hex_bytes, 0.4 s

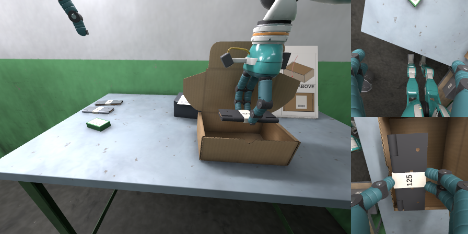R 176 144 298, -1 100 0, 8 0 100, 43, tips 0 -31 145, 12 30 146, -12 30 146. L -252 -31 290, 0 100 0, 97 0 25, 126, tips 0 75 145, 12 -74 147, -12 -74 147. Base. Camera 268, 0 47 88, 100 0 0

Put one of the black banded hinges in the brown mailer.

80289486C8007F6807C60800800800800800800800800800800800800800800800000800800800800800800800800800800800800
